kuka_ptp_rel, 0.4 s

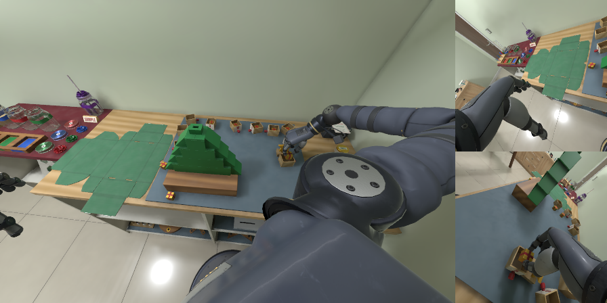R joints 79 116 -108 96 136 -57 -95, 246 -555 86, 0 0 -100, 63 78 0, 10, tips 15 30 125, 16 65 125, 6 45 64, -10 42 57, -22 41 52. L joints 112 56 -90 130 76 -86 74, 460 180 332, 0 0 -100, -100 0 0, 96, tips 15 12 123, 21 -106 124, 4 -106 125, -13 -107 122, -28 -104 102. Torso joints 751. Base. Head -42 50. Camera 108 -51 618, 48 -43 -77, -67 -74 0

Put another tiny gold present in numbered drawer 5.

R: PTP_REL {A1 0.44, A2 -0.49, A3 -2.86, A4 0.24, A5 0.49, A6 3.43, A7 -0.62}
R: GRIP(0.0)
R: SET_index({index_x -0.5, index_y -0.4, index_z -1.1})
